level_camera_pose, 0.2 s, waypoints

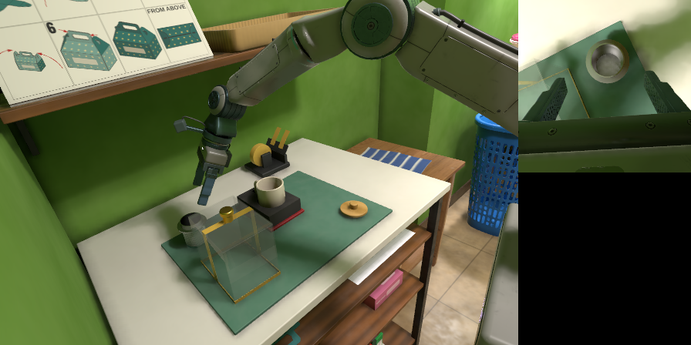R -199 384 663, -46 88 -15, -29 1 96, 92. Camera 543, -6 47 88, 99 14 0
R450596416454588485471501596092

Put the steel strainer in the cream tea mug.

R449599415454588486471501596092
